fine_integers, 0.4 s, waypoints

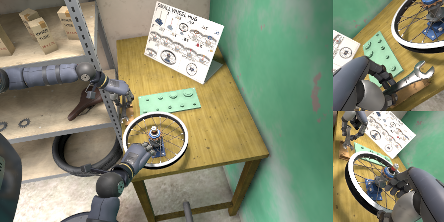R 409 161 110, 18 29 -94, 51 79 34, 40, tips 15 20 124, 21 75 125, 4 74 126, -12 75 122, -27 77 109. L 367 459 73, 1 0 -100, -100 6 -1, 13, tips 15 -32 124, 23 -59 125, 6 -60 125, -10 -41 56, -22 -41 51. Base. Camera 475 -289 897, 6 63 -77, 98 -17 -6
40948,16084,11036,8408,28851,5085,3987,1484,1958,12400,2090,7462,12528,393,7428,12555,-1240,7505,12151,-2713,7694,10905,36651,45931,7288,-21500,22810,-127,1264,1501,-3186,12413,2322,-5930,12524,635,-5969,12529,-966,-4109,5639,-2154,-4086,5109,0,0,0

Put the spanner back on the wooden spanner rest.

40949,16026,11055,8408,28846,5087,4033,1487,1868,12434,2087,7483,12522,396,7403,12520,-1231,7441,12147,-2707,7712,10904,40521,41981,13512,-23013,21097,-221,0,1590,-4186,12148,2269,-5500,12411,604,-5485,12334,-1047,-4250,5592,-2109,-4063,5112,0,0,-2
